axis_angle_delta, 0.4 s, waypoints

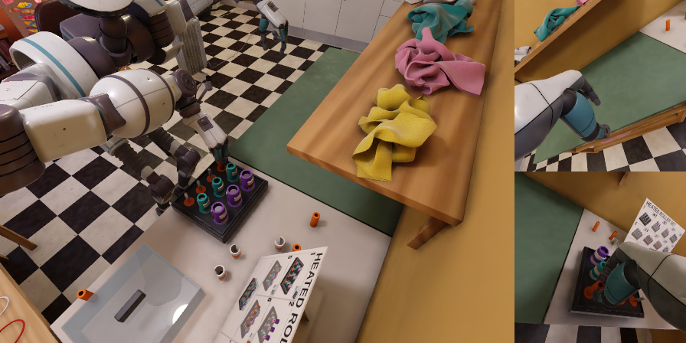R 552 -70 104, 1 0 -100, 94 -34 1, 10, tips 22 36 153, 24 75 155, 9 56 79. L 490 447 240, 0 0 -100, -100 0 0, 34, tips 21 -21 153, 21 -95 155, 9 -54 93. Base. Camera 960 -480 722, -33 53 -78, 87 50 -3

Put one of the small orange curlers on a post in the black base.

right position: 1.5 -0.6 3.5; rotation: -0.02 0.02 1.00 1.7; gripper: 1.8; thumb: 0.0 -0.7 0.0; index: -0.1 0.8 0.0; middle: 0.0 0.1 0.3
left position: 0.0 0.0 0.0; gripper: 3.3; thumb: 0.0 0.0 0.0; index: 0.0 -0.1 0.0; middle: 0.0 0.0 0.0
base: 0.0 0.0 0.0
